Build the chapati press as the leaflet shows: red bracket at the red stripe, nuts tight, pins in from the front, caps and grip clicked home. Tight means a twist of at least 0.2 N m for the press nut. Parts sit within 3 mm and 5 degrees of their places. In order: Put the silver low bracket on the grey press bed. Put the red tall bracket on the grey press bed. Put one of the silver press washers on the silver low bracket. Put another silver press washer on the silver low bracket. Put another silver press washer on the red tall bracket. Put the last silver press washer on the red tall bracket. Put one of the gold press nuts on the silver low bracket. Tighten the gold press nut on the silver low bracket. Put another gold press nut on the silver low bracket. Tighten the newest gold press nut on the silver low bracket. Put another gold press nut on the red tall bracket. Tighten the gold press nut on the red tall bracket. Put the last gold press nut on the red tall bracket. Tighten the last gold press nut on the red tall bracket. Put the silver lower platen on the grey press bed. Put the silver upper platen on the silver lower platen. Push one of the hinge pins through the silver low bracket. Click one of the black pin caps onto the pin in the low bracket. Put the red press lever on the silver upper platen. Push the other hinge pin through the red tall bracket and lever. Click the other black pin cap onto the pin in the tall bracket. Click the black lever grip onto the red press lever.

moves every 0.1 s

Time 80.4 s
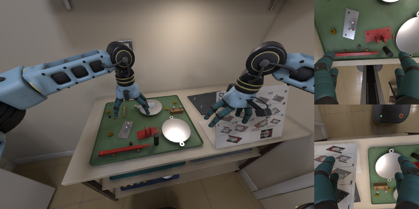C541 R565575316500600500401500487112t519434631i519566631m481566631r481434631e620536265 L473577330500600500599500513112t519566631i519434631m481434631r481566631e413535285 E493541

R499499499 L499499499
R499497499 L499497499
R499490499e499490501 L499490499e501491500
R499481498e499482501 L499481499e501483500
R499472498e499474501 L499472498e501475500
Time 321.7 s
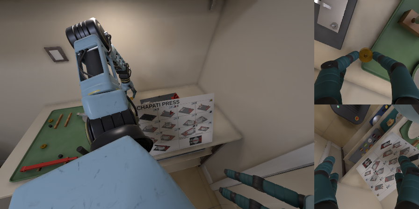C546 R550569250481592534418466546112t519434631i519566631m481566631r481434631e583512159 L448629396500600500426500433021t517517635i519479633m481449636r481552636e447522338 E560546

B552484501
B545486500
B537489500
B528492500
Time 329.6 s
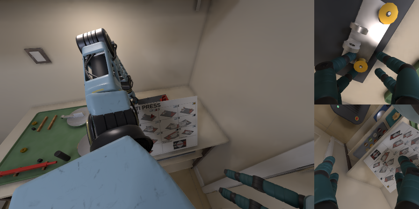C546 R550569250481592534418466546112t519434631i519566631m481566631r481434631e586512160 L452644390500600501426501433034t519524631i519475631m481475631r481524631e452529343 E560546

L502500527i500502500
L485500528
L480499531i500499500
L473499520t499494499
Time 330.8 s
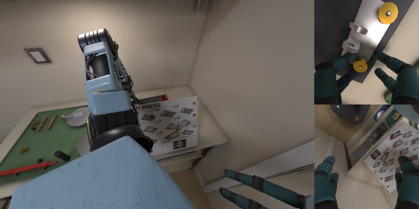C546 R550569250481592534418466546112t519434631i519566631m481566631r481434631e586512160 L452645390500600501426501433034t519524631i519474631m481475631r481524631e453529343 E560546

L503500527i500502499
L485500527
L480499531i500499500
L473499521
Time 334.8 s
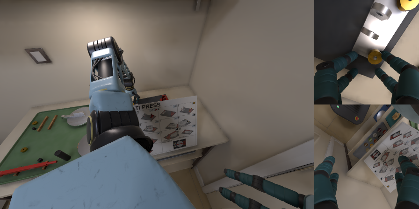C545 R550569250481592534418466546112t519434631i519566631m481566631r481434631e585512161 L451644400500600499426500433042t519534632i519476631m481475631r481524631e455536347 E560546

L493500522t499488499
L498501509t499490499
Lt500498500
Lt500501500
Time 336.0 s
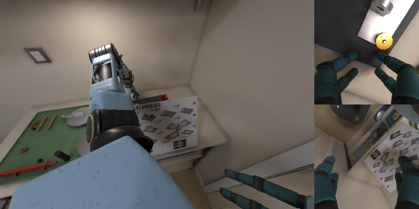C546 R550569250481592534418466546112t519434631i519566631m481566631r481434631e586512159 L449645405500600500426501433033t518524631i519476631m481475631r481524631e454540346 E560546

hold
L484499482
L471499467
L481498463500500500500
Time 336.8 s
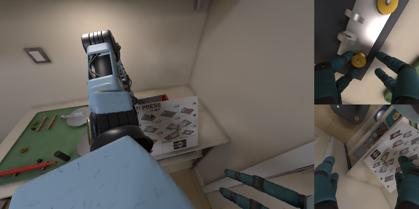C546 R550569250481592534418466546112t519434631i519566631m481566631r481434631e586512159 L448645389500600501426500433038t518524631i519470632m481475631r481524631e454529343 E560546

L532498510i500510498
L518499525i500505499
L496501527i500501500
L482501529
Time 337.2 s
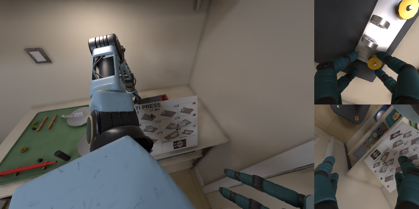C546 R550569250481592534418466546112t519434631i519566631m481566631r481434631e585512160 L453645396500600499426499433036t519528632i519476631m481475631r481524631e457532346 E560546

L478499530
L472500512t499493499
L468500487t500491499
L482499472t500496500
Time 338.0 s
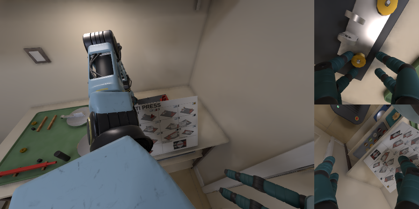C546 R550569250481592534418466546112t519434631i519566631m481566631r481434631e586512159 L448645389500600501426500433037t519524631i519470632m481475631r481524631e455529343 E560546

L532499511i500510498
L517499526i500504499
L495500526i500501500
L482500528
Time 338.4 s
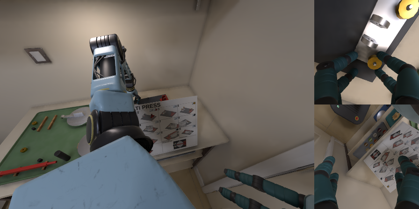C546 R550569250481592534418466546112t519434631i519566631m481566631r481434631e585512160 L452645396500600499426499433036t519528632i519476631m481475631r481524631e458532346 E560546

L479499530
L473500513t499493499
L468500488t499491499
L482499472t500497500
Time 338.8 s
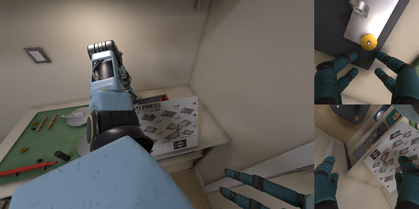C546 R550569250481592534418466546112t519434631i519566631m481566631r481434631e586512159 L444645398500600500426500433032t518523631i519476631m481475631r481524631e454536345 E560546

L504497470
L517497468t500501500
L520499468
L526500486
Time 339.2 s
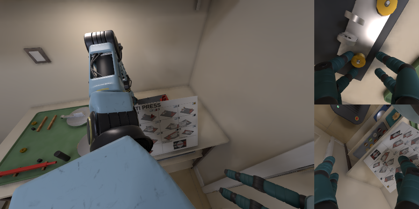C546 R550569250481592534418466546112t519434631i519566631m481566631r481434631e586512159 L448645389500600501426500433037t518524631i519471632m481475631r481524631e456529344 E560546

L532499512i500509498
L517499526i500505499
L496500527i500501499
L482500528
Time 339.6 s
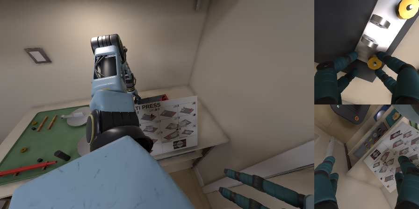C546 R550569250481592534418466546112t519434631i519566631m481566631r481434631e585512160 L453645396500600499426499433035t520528632i519477631m481475631r481524631e459532346 E560546

L479499530i500499500
L471499514t499493499
L467501488t499490498
L482500473t500496499
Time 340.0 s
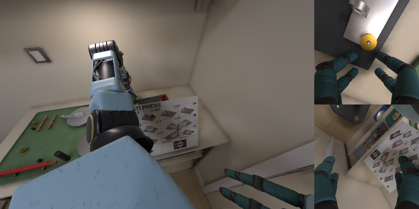C546 R550569250481592534418466546112t519434631i519566631m481566631r481434631e586512159 L444645398501600500426500433032t518523631i519476631m481475631r481524631e455536345 E560546

L504497470t500499500
L517497468t500501500
L520499468
L527500486t500501500i500507499
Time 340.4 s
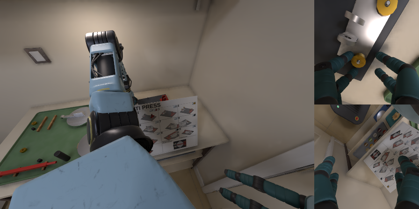C546 R550569250481592534418466546112t519434631i519566631m481566631r481434631e586512159 L448645389500600501426500433037t518524631i519470632m481475631r481524631e456529344 E560546

L531499512i500509499
L517499526i500504499
L495500526i500501500
L483500528
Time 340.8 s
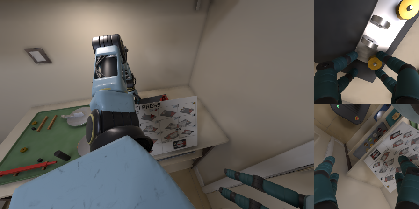C546 R549569250481592534418466546112t519434631i519566631m481566631r481434631e585512160 L453645396500600499426499433034t520527631i519476631m481475631r481524631e459532346 E560546

L478499530
L471500514t499494499
L466501489t499490499
L482500473
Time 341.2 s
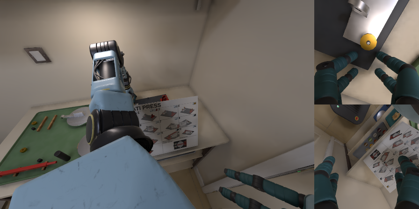C546 R550569250481592534418466546112t519434631i519566631m481566631r481434631e586512159 L444645398501600500426500433032t519524631i519476631m481475631r481524631e456536345 E560546

L504497470t500499500
L518497468t500501500
L518499468499499500500
L510500486499493500500i500507499
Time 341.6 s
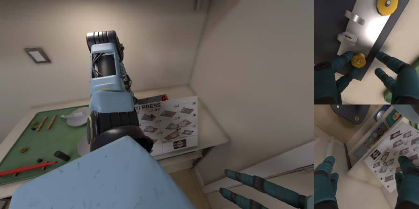C546 R550569250481592534418466546112t519434631i519566631m481566631r481434631e586512159 L448645389500600501426500432038t519524631i519470632m481475631r481524631e457529344 E560546

L503499511499486500500i500509498
L499499521499481500500i500507498
L497500515500478500500
L497501503500477500500i500504499
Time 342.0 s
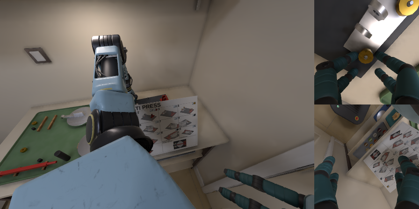C546 R550569250481592534418466546112t519434631i519566631m481566631r481434631e586512159 L448645394500600499443500418030t519524631i519478630m481475631r481524631e459532346 E560546

L498499497501477500500i500500501
L499498495501478500500i500498501
L498498495500479500500e501499500
L498499497500485500500
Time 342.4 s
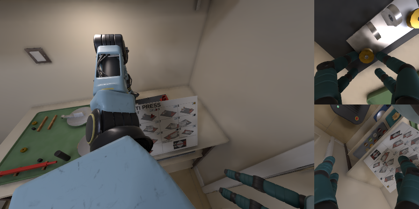C546 R550569250481592534418466546112t519434631i519566631m481566631r481434631e586512159 L448645393500600500465500406031t519524631i519477631m481475631r481524631e461531346 E560546

Li500499500
Li500499500
hold
hold
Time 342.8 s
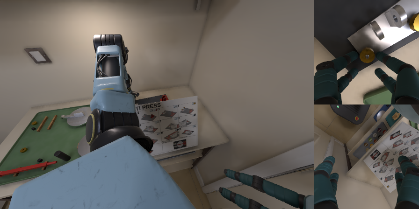C546 R550569250481592534418466546112t519434631i519566631m481566631r481434631e586512159 L447645393500600500469500405032t519524631i519476631m481475631r481524631e460531346 E560546

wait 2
L500499498
hold
L501498498
hold
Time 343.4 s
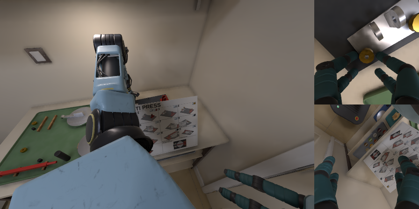C546 R550569250481592534418466546112t519434631i519566631m481566631r481434631e586512159 L448645393500600500469500405032t519524631i519476631m481475631r481524631e461531346 E560546

hold
hold
L499499499t500495500i500505500m500505500r500495500
hold
Lm500505500
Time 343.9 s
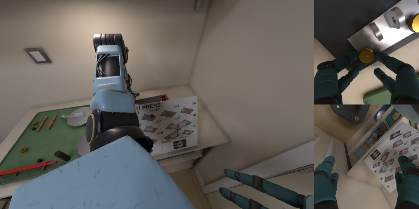C546 R550569250481592534418466546112t519434631i519566631m481566631r481434631e586512159 L448645393500600500469500405026t519521631i519479631m481478631r481521631e461531346 E560546

Lt500495500i500505500m500505500r500495500
Lt500500501i500505500m500505500
Lt500501500i500499500m500505500r500496500
Li500499500m500505500r500496500
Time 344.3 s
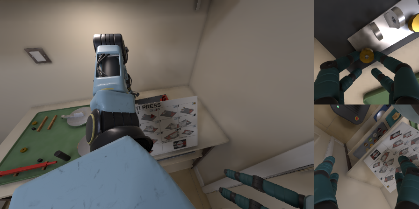C546 R550569250481592534418466546112t519434631i519566631m481566631r481434631e586512159 L448645393500600500469500405023t519520632i519481632m481484631r481517631e461531346 E560546

Lm500505500r500496500
Lm500505500r500496500
Lm500505500r500496500
Lm500505500r500496500
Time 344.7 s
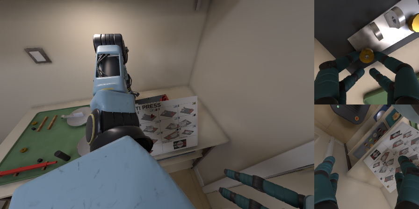C546 R550569250481592534418466546112t519434631i519566631m481566631r481434631e586512159 L448645393500600500469500405025t519520631i519480631m481489631r481512631e461531346 E560546

Lm500505500r500496500
Lm500505500r500496500
Lm500504500r500496500
Lr500496500
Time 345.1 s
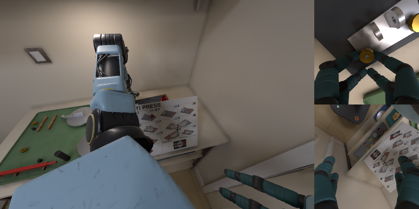C546 R550569250481592534418466546112t519434631i519566631m481566631r481434631e586512159 L448645393500600500469500405025t519520631i519480631m481494632r481508631e461531346 E560546

Lt500494498i500510497m500508496r500492496
Lt500482493i500527488m500525485r500476486
Lt500499500i500502499m500503499r500497499
Lt500489496i500519493m500519490r500482491
Lt500478490i500534481m500532477r500468478
Lt500471484i500542471m500540465r500460466
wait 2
L500498500500506500500
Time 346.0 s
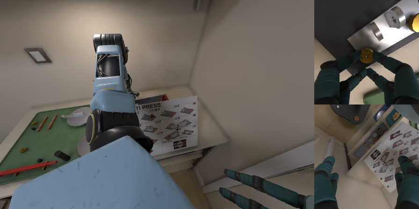C546 R550569250481592534418466546112t519434631i519566631m481566631r481434631e586512159 L448645393500600500469500405018t519517630i519483631m481496631r481505630e461531346 E560546

L501498501500511500500
L501498501500516500500
L501498501500518500500
L501499501500518500500
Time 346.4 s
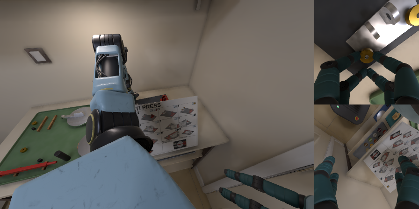C546 R550569250481592534418466546112t519434631i519566631m481566631r481434631e586512159 L448645394500600500455500411018t519517630i519483631m481496631r481505630e460531346 E560546

L502499501500518499500
L502498501500518499500
L502498501500519500500
L502498501500519500500
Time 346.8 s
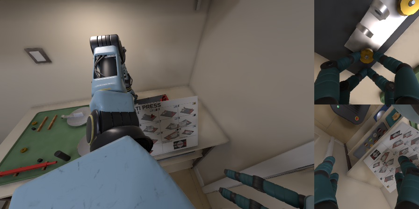C546 R550569250481592534418466546112t519434631i519566631m481566631r481434631e586512159 L449645394500600500438500422018t519517630i519483631m481496631r481505630e458532345 E560546

L502498501500518500500
L502498501500515500500
L502498500500511500500
L501498500500508500500
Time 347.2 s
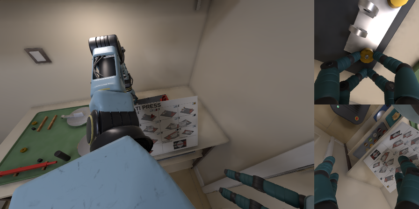C546 R550569250481592534418466546112t519434631i519566631m481566631r481434631e586512159 L449645395500600500425500434018t520517630i519483631m481496631r481505630e457532345 E560546

L501498499500507500500
L501498499500506500500
L501498499500507500500
L501498500500507500500
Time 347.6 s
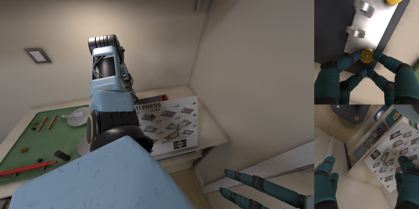C546 R550569250481592534418466546112t519434631i519566631m481566631r481434631e586512159 L449645395500600500421500439018t520517630i519483631m481496631r481505630e457532345 E560546

L501498500500507500500
L501498500500507500500
L501498499500506500500
L501498499500507500500i501541471
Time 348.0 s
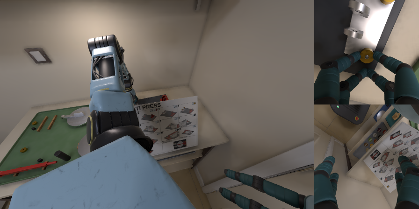C546 R550569250481592534418466546112t519434631i519566631m481566631r481434631e586512159 L450645396500600500417500445018t520517630i519483631m481496631r481505630e457532345 E560546

L501498499500507500500
L501498500500507500500t498473486i501542471
L501498500500507500500i501542471
L501498500500507500500i501542471
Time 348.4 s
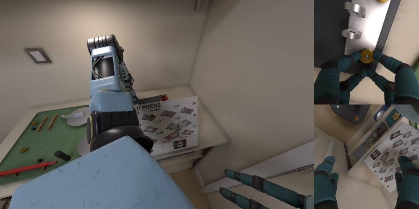C546 R550569250481592534418466546112t519434631i519566631m481566631r481434631e586512159 L450645396500600500413500451018t519517630i519483631m481496631r481505630e456532345 E560546

L501499500500507500500i501541471
L501499500500507500500i501542471
L501498500500507500500i502542471
L501498500500507500500i502542471
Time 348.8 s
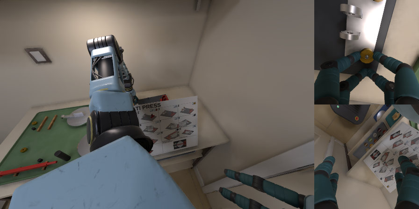C546 R550569250481592534418466546112t519434631i519566631m481566631r481434631e586512159 L450645396500600500410500457018t519517630i519483631m481496631r481505630e456533345 E560546

L501498499500507500500i502542471
L501499499500507500500i502542471
L501499499500507500500i502542471
L501499500500507500500i502542471
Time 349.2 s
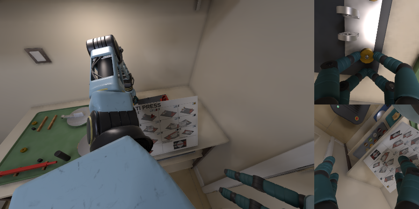C546 R550569250481592534418466546112t519434631i519566631m481566631r481434631e586512159 L451645396500600500407500463018t519517630i519483631m481496631r481505630e456533345 E560546

L500499499500500500500i502542471
Li502542471
Li502542471
Li502542471
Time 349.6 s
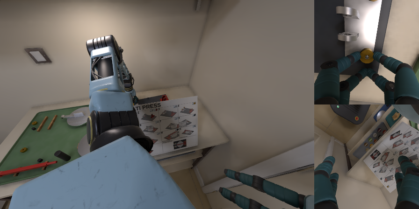C546 R550569250481592534418466546112t519434631i519566631m481566631r481434631e586512159 L451645396500600500407500462018t519518630i519483631m481496631r481505630e456533345 E560546

Li502542471
Lt499476488i502537476m500535472r500465473
Lt500489496i501517493m500517491r500484491
Lt500501500i500499500m500499500r500501500
Lt500503500i500497500m500497500r500503500
Lt500504500i500495500m500495500r500504500
